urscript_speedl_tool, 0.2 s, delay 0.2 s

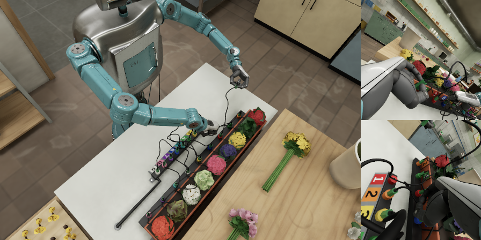R 196 1015 497, 5 99 -15, 95 0 33, 0, tips 18 38 107, 19 50 108, 6 45 63. L 338 928 734, -49 15 -86, -87 -1 50, 1, tips 17 -35 107, 19 -57 109, 6 -45 63. Base. Camera 1945, 5 87 50, 100 -5 0

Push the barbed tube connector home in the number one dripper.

speedl(in_tool([-0.006, -0.041, -0.030, -0.01, 0.02, 0.04]), a=5) # right
rq_move(255) # right
set_thumb([0.000, 0.000, 0.000]) # right
set_index([0.000, 0.000, 0.000]) # right
set_middle([0.000, 0.000, 0.000]) # right
speedl(in_tool([-0.035, 0.061, 0.161, 0.25, -0.09, -0.06]), a=5) # left
rq_move(255) # left
set_thumb([0.000, 0.000, 0.000]) # left
set_index([0.000, 0.000, 0.000]) # left
set_middle([0.000, 0.000, 0.000]) # left
set_base([0.000, 0.000, 0.00])
